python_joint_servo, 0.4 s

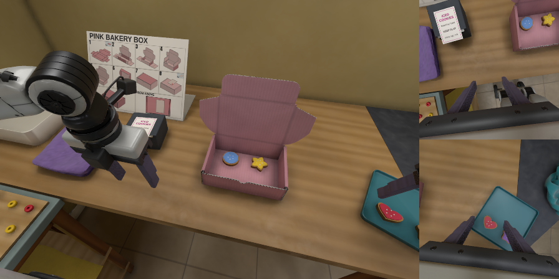R joints 68 74 -73 108 75 -76 35, 477 -391 935, 26 0 -97, -3 -100 0, 85. L joints 80 65 -75 136 85 -95 70, 348 238 992, 13 0 -99, 0 -100 0, 75. Torso joints 404. Base. Head 13 46. Camera 147 19 1374, 67 16 -72, 23 -97 0
right.servo_j([1.191, 1.296, -1.270, 1.879, 1.306, -1.320, 0.619])
right.gripper.move(0.085)
left.servo_j([1.401, 1.131, -1.305, 2.375, 1.479, -1.653, 1.225])
left.gripper.move(0.075)
torso.move(0.404)
base.move(0.000, 0.000, 0.000)
head.move(0.236, 0.808)

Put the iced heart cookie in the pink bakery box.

right.servo_j([1.160, 1.303, -1.282, 1.849, 1.297, -1.280, 0.596])
left.servo_j([1.402, 1.129, -1.306, 2.374, 1.479, -1.655, 1.226])
head.move(0.237, 0.808)
